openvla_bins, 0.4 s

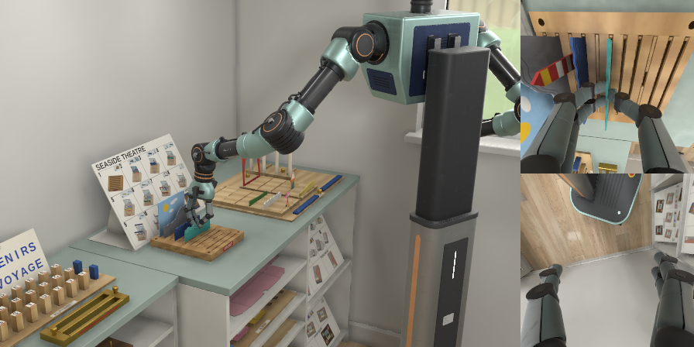R 663 92 2261, 0 95 32, -79 -20 58, 126, tips 0 -75 146, 12 74 147, -12 74 147. L -200 159 2056, -14 94 30, 86 27 -44, 0, tips 0 7 145, 12 -7 146, -12 -6 146. Base. Camera 882, 0 -95 -32

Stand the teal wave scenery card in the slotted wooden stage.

128 128 128 128 128 128 255 128 128 128 128 128 128 128 128 128 128 132 131 133 129 126 0 128 128 128 128 128 128 128 128 128 128 128 128
